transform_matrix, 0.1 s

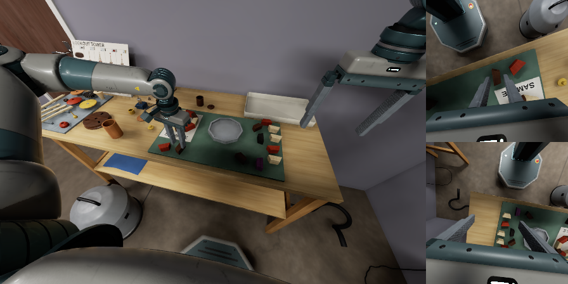R 467 -234 266, 0 0 -100, 0 100 0, 128. L 488 242 62, 0 1 -100, 23 97 0, 39. Camera 132 16 520, 64 14 -75, 21 -98 0
right matrix: -1.000 0.001 -0.001 0.467 0.001 1.000 0.003 -0.234 0.001 0.003 -1.000 0.266; gripper: 0.128
left matrix: -0.972 0.234 -0.003 0.488 0.234 0.972 0.005 0.242 0.004 0.004 -1.000 0.062; gripper: 0.039

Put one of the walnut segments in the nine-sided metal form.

right matrix: -1.000 0.001 0.000 0.467 0.001 1.000 0.003 -0.234 0.000 0.003 -1.000 0.266
left matrix: -0.971 0.239 -0.003 0.488 0.239 0.971 -0.003 0.242 0.002 -0.004 -1.000 0.060
